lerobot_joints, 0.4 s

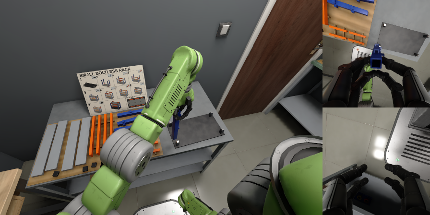R joints -20 -14 -1 48 151 45 95, 158 -221 516, -1 -20 -98, -31 93 -19, 40, tips 18 -28 147, 18 28 147, -18 28 147, -18 -28 147. L joints -45 29 76 9 115 156 -96, 442 -178 1139, -5 1 -100, 25 -97 -2, 15, tips 18 15 145, 18 -16 145, -18 -5 146, -18 5 146. Torso joints 787. Base. Head -13 51. Camera 107 -20 1629, 62 -14 -77, -23 -97 0
{"right_j1.pos": -20.2, "right_j2.pos": -14.0, "right_j3.pos": -1.3, "right_j4.pos": 48.1, "right_j5.pos": 150.5, "right_j6.pos": 45.1, "right_j7.pos": 94.8, "right_grip.pos": 31, "right_thumb_x.pos": 18.4, "right_thumb_y.pos": -27.9, "right_thumb_z.pos": 146.7, "right_index_x.pos": 18.4, "right_index_y.pos": 27.8, "right_index_z.pos": 146.9, "right_middle_x.pos": -18.4, "right_middle_y.pos": 27.8, "right_middle_z.pos": 146.9, "right_ring_x.pos": -18.4, "right_ring_y.pos": -27.8, "right_ring_z.pos": 146.9, "left_j1.pos": -45.2, "left_j2.pos": 28.5, "left_j3.pos": 75.8, "left_j4.pos": 9.2, "left_j5.pos": 115.2, "left_j6.pos": 155.7, "left_j7.pos": -96.1, "left_grip.pos": 12, "left_thumb_x.pos": 18.4, "left_thumb_y.pos": 15.2, "left_thumb_z.pos": 145.1, "left_index_x.pos": 18.4, "left_index_y.pos": -16.0, "left_index_z.pos": 145.2, "left_middle_x.pos": -18.4, "left_middle_y.pos": -4.7, "left_middle_z.pos": 146.4, "left_ring_x.pos": -18.4, "left_ring_y.pos": 4.7, "left_ring_z.pos": 146.4, "t1.pos": 787.4, "forward.pos": 0.0, "left.pos": 0.0, "turn_left.pos": 0.0, "pan.pos": -13.1, "tilt.pos": 50.6}

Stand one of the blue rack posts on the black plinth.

{"right_j1.pos": -20.2, "right_j2.pos": -14.0, "right_j3.pos": -1.3, "right_j4.pos": 48.1, "right_j5.pos": 150.6, "right_j6.pos": 45.1, "right_j7.pos": 94.8, "right_grip.pos": 32, "right_thumb_x.pos": 18.4, "right_thumb_y.pos": -28.2, "right_thumb_z.pos": 147.2, "right_index_x.pos": 18.4, "right_index_y.pos": 28.1, "right_index_z.pos": 147.0, "right_middle_x.pos": -18.4, "right_middle_y.pos": 28.1, "right_middle_z.pos": 147.0, "right_ring_x.pos": -18.4, "right_ring_y.pos": -28.1, "right_ring_z.pos": 147.0, "left_j1.pos": -47.9, "left_j2.pos": 29.5, "left_j3.pos": 74.5, "left_j4.pos": 8.7, "left_j5.pos": 118.2, "left_j6.pos": 153.0, "left_j7.pos": -102.1, "left_grip.pos": 2, "left_thumb_x.pos": 18.4, "left_thumb_y.pos": -6.1, "left_thumb_z.pos": 134.4, "left_index_x.pos": 18.4, "left_index_y.pos": 15.1, "left_index_z.pos": 128.3, "left_middle_x.pos": -18.4, "left_middle_y.pos": 29.9, "left_middle_z.pos": 122.9, "left_ring_x.pos": -18.4, "left_ring_y.pos": -29.9, "left_ring_z.pos": 122.9, "t1.pos": 787.5, "forward.pos": 0.1, "left.pos": -0.1, "turn_left.pos": 0.0, "pan.pos": -13.1, "tilt.pos": 50.6}
